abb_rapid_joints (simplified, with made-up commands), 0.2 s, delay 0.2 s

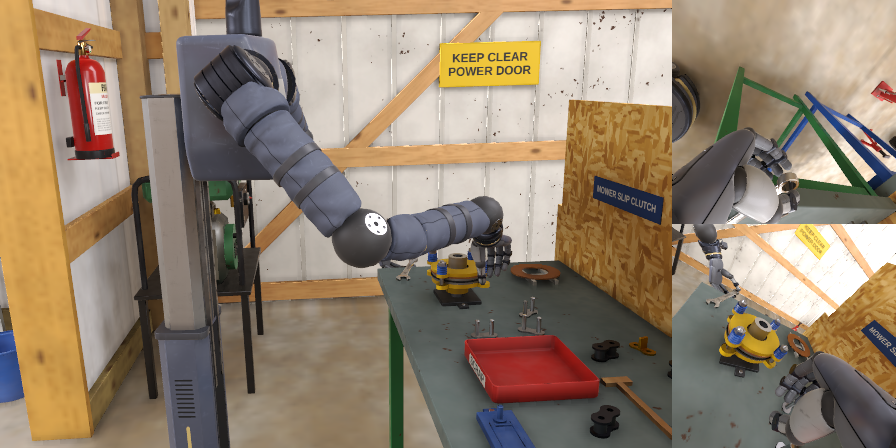R joints 39 19 -54 78 69 -48 -38, 546 26 125, 7 20 -98, 33 92 21, 18, tips 15 30 125, 21 63 125, 4 63 126, -12 64 122, -27 66 109. L joints 4 63 -55 60 15 22 -132, 434 534 -1, 95 -28 -12, 12 -3 99, 25, tips 15 -27 124, 21 -67 125, 4 -67 125, -12 -67 122, -28 -70 109. Torso joints 927. Base. Camera 278 -1216 553, -4 97 -24, 100 4 -3
T_ROB_R: MoveAbsJ [38.7,19.1,-54.4,78.4,68.6,-47.9,-37.8], v10, fine, tool0;
T_ROB_R: g_MoveTo 17.6;
T_ROB_R: Set_thumb [14.9,30.4,124.5];
T_ROB_R: Set_index [21.0,63.2,125.3];
T_ROB_R: Set_middle [4.1,63.0,125.5];
T_ROB_R: Set_ring [-12.5,63.9,121.8];
T_ROB_R: Set_little [-27.5,66.0,109.3];
T_ROB_L: MoveAbsJ [3.7,63.0,-55.2,59.7,15.3,22.1,-132.3], v10, fine, tool0;
T_ROB_L: g_MoveTo 25.3;
T_ROB_L: Set_thumb [14.8,-26.9,124.0];
T_ROB_L: Set_index [20.8,-67.2,125.1];
T_ROB_L: Set_middle [4.0,-67.3,125.5];
T_ROB_L: Set_ring [-12.4,-67.5,121.8];
T_ROB_L: Set_little [-28.0,-70.1,109.4];
Set_torso [927.3];
Set_base [0.0,0.0,0.0];

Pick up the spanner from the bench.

T_ROB_R: MoveAbsJ [38.7,19.1,-54.4,78.5,68.5,-47.9,-37.8], v10, fine, tool0;
T_ROB_R: g_MoveTo 17.5;
T_ROB_R: Set_thumb [15.0,30.4,124.6];
T_ROB_R: Set_index [20.9,63.2,124.7];
T_ROB_R: Set_middle [4.1,62.9,125.5];
T_ROB_R: Set_ring [-12.5,63.2,121.8];
T_ROB_R: Set_little [-27.4,66.0,109.3];
T_ROB_L: MoveAbsJ [3.6,63.0,-55.1,59.8,15.4,22.1,-132.4], v10, fine, tool0;
T_ROB_L: g_MoveTo 16.8;
T_ROB_L: Set_thumb [14.8,-30.4,124.0];
T_ROB_L: Set_index [20.8,-63.7,125.1];
T_ROB_L: Set_middle [4.0,-61.4,125.0];
T_ROB_L: Set_ring [-12.4,-61.5,121.8];
T_ROB_L: Set_little [-27.5,-64.1,109.4];
Set_base [0.1,0.0,0.0];
